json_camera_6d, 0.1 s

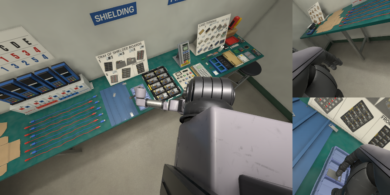R -76 -23 966, 5 48 87, -30 -83 47, 13, tips 15 27 124, 22 66 126, 5 43 74, -11 40 66, -27 38 60. L -222 631 490, 0 41 91, 97 22 -10, 96, tips 15 12 123, 26 -105 124, 5 -106 125, -16 -106 122, -40 -102 103. Base. Head -76 66. Camera 900, 0 -41 -91
{"right": {"position": [-0.076, -0.023, 0.966], "rotation": [-0.951, 0.288, -0.109, -0.304, -0.827, 0.473], "gripper": 0.013, "thumb": [0.015, 0.027, 0.124], "index": [0.022, 0.066, 0.126], "middle": [0.005, 0.043, 0.074], "ring": [-0.011, 0.040, 0.066], "little": [-0.027, 0.038, 0.060]}, "left": {"position": [-0.222, 0.631, 0.490], "rotation": [0.241, -0.885, 0.398, 0.970, 0.220, -0.099], "gripper": 0.096, "thumb": [0.015, 0.012, 0.123], "index": [0.026, -0.105, 0.124], "middle": [0.005, -0.106, 0.125], "ring": [-0.016, -0.106, 0.122], "little": [-0.040, -0.102, 0.103]}, "base": [0.000, 0.000, 0.000], "head": [-1.326, 1.148]}

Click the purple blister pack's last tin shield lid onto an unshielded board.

{"right": {"position": [-0.076, -0.017, 0.975], "rotation": [-0.952, 0.285, -0.114, -0.305, -0.832, 0.463], "gripper": 0.013, "thumb": [0.015, 0.027, 0.124], "index": [0.023, 0.067, 0.126], "middle": [0.005, 0.044, 0.074], "ring": [-0.012, 0.040, 0.066], "little": [-0.027, 0.038, 0.059]}, "left": {"position": [-0.222, 0.631, 0.490], "rotation": [0.241, -0.885, 0.397, 0.970, 0.220, -0.099], "gripper": 0.096, "thumb": [0.015, 0.012, 0.123], "index": [0.026, -0.105, 0.124], "middle": [0.005, -0.106, 0.125], "ring": [-0.016, -0.106, 0.122], "little": [-0.040, -0.102, 0.103]}, "base": [0.000, 0.000, 0.000], "head": [-1.325, 1.148]}
